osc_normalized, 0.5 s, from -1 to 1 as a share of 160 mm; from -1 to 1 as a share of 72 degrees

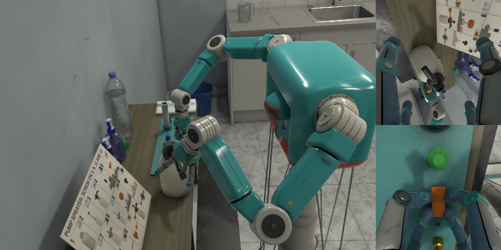R 460 -354 25, 1 1 -100, -65 76 0, 24, tips 0 -19 122, 18 0 122, 0 19 122, -18 0 122. L 478 176 289, 39 -44 -81, 82 57 8, 126, tips 0 72 123, 72 0 124, 0 -73 124, -73 0 123. Base. Camera 431 1061 981, 0 -85 -53, -100 5 -8

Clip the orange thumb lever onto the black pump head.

[0.000, 0.165, 0.391, -0.001, 0.000, -0.171, 0.85, 0.000, 0.000, 0.000, 0.000, 0.000, 0.000, 0.000, 0.000, 0.000, 0.000, 0.000, 0.000, -0.001, -0.002, -0.001, 0.000, 0.000, 0.000, -1.00, 0.000, 0.000, 0.000, 0.000, 0.000, 0.000, 0.000, 0.000, 0.000, 0.000, 0.000, 0.000, 0.000, 0.000, 0.000]
